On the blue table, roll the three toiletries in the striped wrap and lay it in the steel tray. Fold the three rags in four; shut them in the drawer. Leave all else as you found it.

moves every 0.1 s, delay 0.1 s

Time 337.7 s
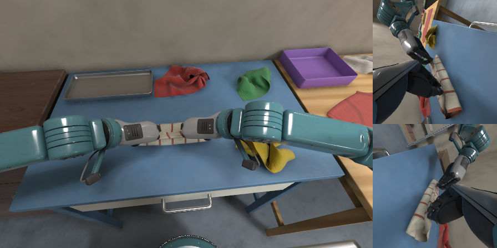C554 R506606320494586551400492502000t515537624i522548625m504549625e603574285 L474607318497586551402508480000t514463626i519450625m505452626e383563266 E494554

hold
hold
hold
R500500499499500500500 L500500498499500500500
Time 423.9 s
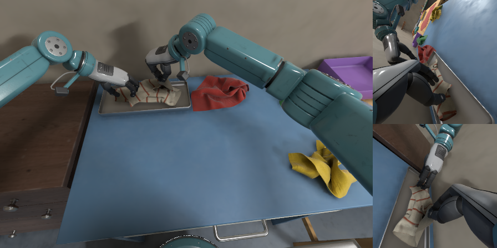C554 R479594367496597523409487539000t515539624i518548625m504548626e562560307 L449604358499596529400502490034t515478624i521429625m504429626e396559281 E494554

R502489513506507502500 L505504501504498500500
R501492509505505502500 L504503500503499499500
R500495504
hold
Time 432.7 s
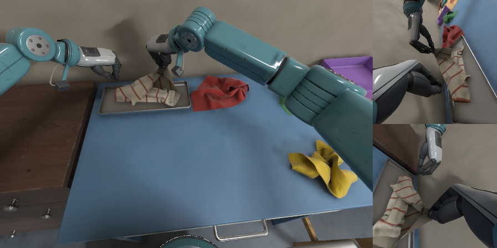C554 R480588375495594535415478548000t515539624i518548625m504548626e562558308 L440593368498594534416517449000t514458625i522449626m505450626e390558277 E494554

R500498503 L495489512501492497500m500500499
R500499502500501500500 L496491511501494497500
R500499502500501501500 L497494508500495498500
L499497504t501496499m500501500
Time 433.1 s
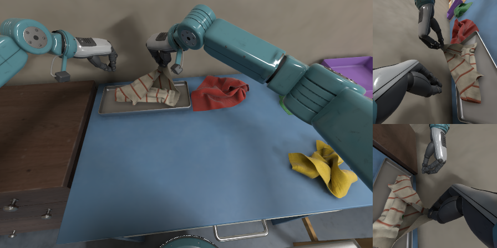C554 R480587376495594535416478549000t515539624i518548625m504548626e562557308 L438588373499594535422521440000t514458625i522449626m505450625e391556278 E494554

Li499502499
L500500500
hold
Li500502499
hold
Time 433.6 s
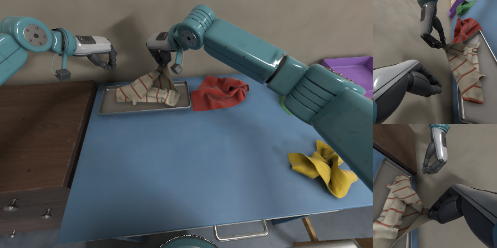C554 R480587376495594535416477550000t515539624i518548625m504548626e562558308 L438588373498594534423521439000t514458625i521449626m504450625e392556279 E494554

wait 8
Lt500496498
hold
hold
hold
R500498500501501500500 L498499499
R499497501 L497498497501499500500t501503500i500496500m500495500
R499495501501501500500 L495497495t500515501i500485501m499484501
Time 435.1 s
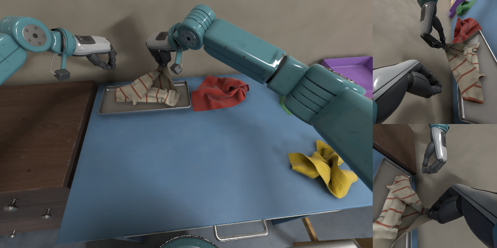C554 R480587376495593535417477550000t515539624i518548625m504548626e562558308 L438588373498594534423521439000t514458624i522449625m504450625e391556278 E494554

R499493502501502500500 L494497494500498499500t500523501i501479501m500480502e491496493
R499493502501502501500 L493497493500498499500t500520500i500481500m500486499
R498493502501502501500 L493497493t500511499m500490499
R498492502501502501500 L493496493500499500500i499496499m500494499
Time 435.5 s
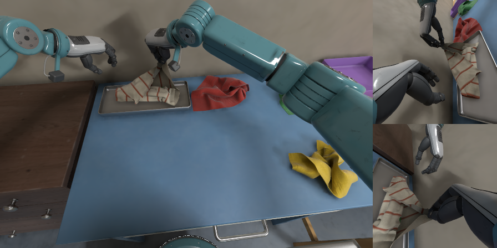C554 R479584377495593536418475552000t515539624i518548625m504548626e561557308 L435586370498594535425522437035t514479625i522427626m504431625e388555276 E494554

R498492502501502501500 L493496493500498500500t501501500
R499493501502502501500 L493497493501498499500t501500500
R498492501502502501500 L493497494
R498491501501503501500 L494497494500499499500
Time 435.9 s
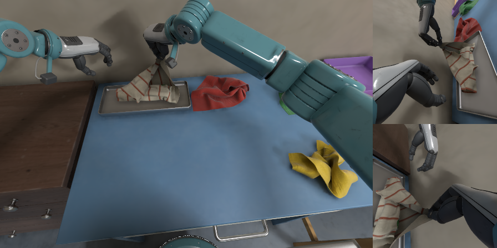C554 R479581378495592539420473554000t515539624i518548625m504548626e560556308 L432585367498593536427523436040t515481624i521425625m504426625e385554272 E494554

R497490501501503501500 L494497493500498500500
R498491500502502501500 L494497493
R498491500502502501500 L495497493500499499500
R498490501502502501500 L495497493
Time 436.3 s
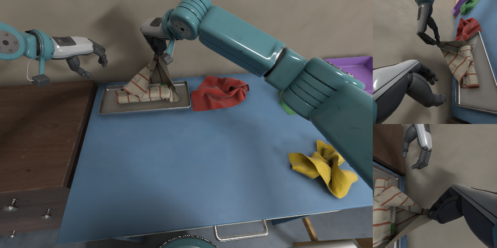C554 R478577378495591541422471556000t515539624i518548625m504548626e560555309 L430583365498593536428524435040t515481624i521425625m504426625e382554269 E494554

R497490501502502501500 L495497494500499500500
R498492501502502501500 L495497495500499500500
R499494500 L496498496
R499497500
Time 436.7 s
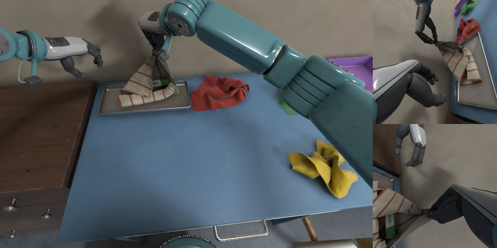C554 R477573379495590543424468557000t515539624i518548625m504548626e559554309 L427582362498593536429524434040t515481624i521425625m504426625e380553267 E494554

hold
hold
hold
hold
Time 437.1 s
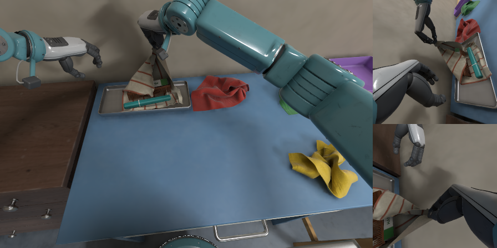C554 R477573379495590543424468557000t515539624i518548625m504548626e559554309 L427582362498593536429524434040t515481624i521425625m504426625e379553266 E494554

hold
hold
hold
hold
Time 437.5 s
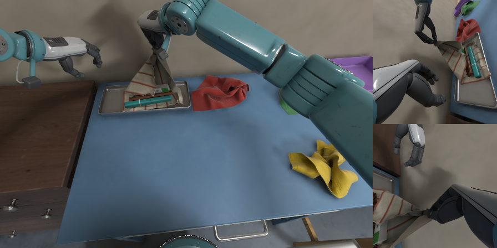C554 R477573379495590543424468557000t515539624i518548625m504548626e559554309 L427582362498593536429524434040t515481624i521425625m504426625e380553266 E494554

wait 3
R499497500501501500500
R498494500501502501500
R497491500502502501500
R496489500503502502500
